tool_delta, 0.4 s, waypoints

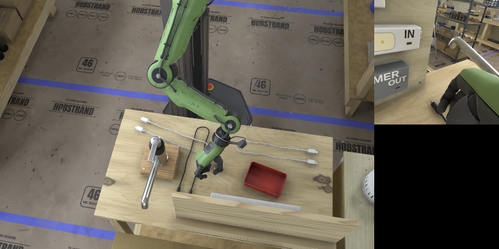R 31 1317 510, 9 91 -40, -92 -8 -38, 12, tips 18 28 106, 18 66 108, 6 44 74, -10 40 66. Base. Camera 1393, -3 88 48, 100 4 0

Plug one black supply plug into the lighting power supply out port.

R484532527477505557499t499500500i500500500m501500500r500500500 B500500500
